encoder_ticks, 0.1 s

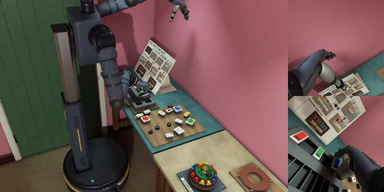R joints 3 23 -60 111 -33 -79 60, 378 -88 866, 17 -21 -96, 98 6 16, 36, tips 15 21 124, 24 73 125, 7 73 125, -11 42 56, -22 42 51. L joints 103 1 -69 68 60 -98 61, 607 -65 1372, 0 0 -100, -100 0 0, 96, tips 15 12 123, 21 -106 124, 4 -106 125, -13 -107 122, -28 -104 102. Torso joints 860. Base. Camera -242 -1384 1853, 35 74 -57, 91 -41 3
2077,2314,1363,3310,1675,1155,2732,36,15,21,124,24,73,125,7,73,125,-11,42,56,-22,42,51,3218,2057,1259,2824,2729,931,2740,96,15,12,123,21,-106,124,4,-106,125,-13,-107,122,-28,-104,102,860,0,0,2048

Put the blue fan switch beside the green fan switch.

2075,2320,1380,3317,1715,1168,2735,22,17,46,117,22,60,122,6,60,121,-10,42,56,-22,42,51,3218,2057,1259,2824,2729,931,2739,96,15,12,123,21,-106,124,4,-106,125,-13,-107,122,-28,-104,102,860,0,0,2048
